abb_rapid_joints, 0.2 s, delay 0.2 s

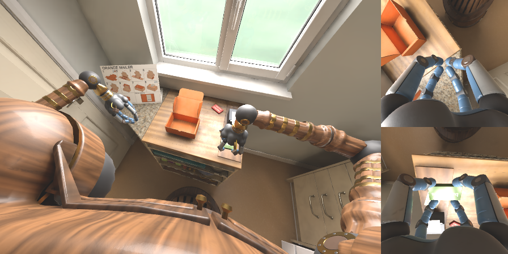R joints 45 72 -103 130 68 -91 38, 473 -96 130, 0 0 -100, 65 76 0, 62, tips 0 -42 178, 41 -1 178, -2 40 178, -41 1 178. L joints 102 77 -97 114 99 -83 17, 445 498 180, 0 -42 -91, -100 -8 4, 15, tips 0 18 179, 17 0 179, 0 -17 179, -17 0 179. Torso joints 444. Base. Camera 101 22 816, 52 16 -84, 30 -96 0
T_ROB_R: MoveAbsJ [44.6,72.4,-103.2,129.9,67.9,-91.3,37.9], vmax, fine, tool0;
T_ROB_R: g_MoveTo 62.4;
T_ROB_R: Set_thumb [0.0,-42.2,178.0];
T_ROB_R: Set_index [41.0,-1.3,177.7];
T_ROB_R: Set_middle [-1.8,39.8,177.7];
T_ROB_R: Set_ring [-40.6,1.0,177.9];
T_ROB_L: MoveAbsJ [101.7,76.9,-97.2,114.5,99.4,-83.3,17.3], vmax, fine, tool0;
T_ROB_L: g_MoveTo 15.3;
T_ROB_L: Set_thumb [0.0,17.8,178.9];
T_ROB_L: Set_index [17.3,0.0,178.8];
T_ROB_L: Set_middle [-0.2,-17.1,178.8];
T_ROB_L: Set_ring [-17.5,0.3,178.9];
Set_torso [444.4];
Set_base [0.0,0.0,0.0];

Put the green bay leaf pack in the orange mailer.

T_ROB_R: MoveAbsJ [31.3,71.6,-97.3,117.6,70.5,-92.3,39.7], vmax, fine, tool0;
T_ROB_R: g_MoveTo 47.3;
T_ROB_R: Set_thumb [0.0,-36.5,176.0];
T_ROB_R: Set_index [33.0,3.7,174.7];
T_ROB_R: Set_middle [4.3,32.9,175.5];
T_ROB_R: Set_ring [-33.5,-6.1,174.8];
T_ROB_L: MoveAbsJ [101.8,76.8,-97.3,114.6,99.2,-83.2,17.3], vmax, fine, tool0;
T_ROB_L: g_MoveTo 15.4;
T_ROB_L: Set_thumb [0.0,17.7,178.9];
T_ROB_L: Set_index [17.9,0.4,179.0];
T_ROB_L: Set_middle [-0.2,-17.4,179.0];
T_ROB_L: Set_ring [-17.9,0.4,179.1];
Set_torso [446.3];
Set_base [-0.1,0.1,0.0];
